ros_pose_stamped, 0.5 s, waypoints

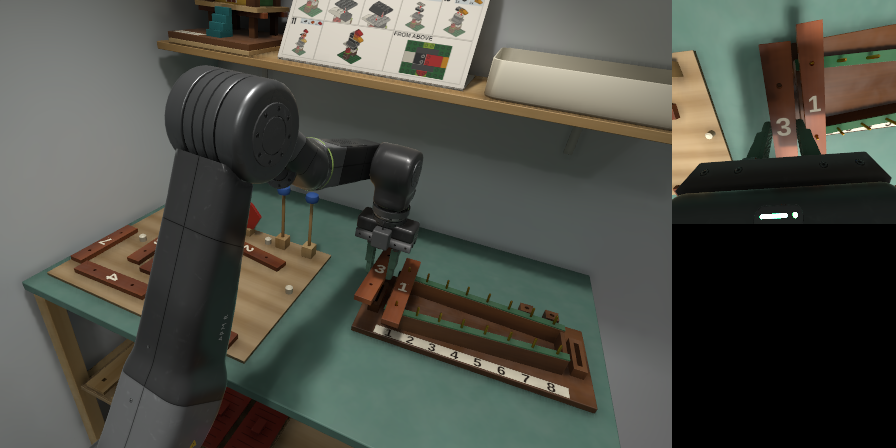R 580 -114 111, 1 0 -100, -3 -100 -1, 33. Base. Camera -81 -255 606, 80 30 -51, 40 -91 9
pose: {position: {x: 0.5801, y: -0.1138, z: 0.1106}, orientation: {x: -1.000, y: 0.013, z: -0.003, w: 0.003}}
gripper: {position: 0.0331}
base: {forward: 0.0000, left: 0.0000, turn_left: 0.000}

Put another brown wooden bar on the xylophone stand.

pose: {position: {x: 0.5999, y: -0.2272, z: 0.1198}, orientation: {x: -1.000, y: -0.023, z: -0.001, w: 0.002}}
gripper: {position: 0.0000}
base: {forward: -0.0001, left: -0.0001, turn_left: 0.000}
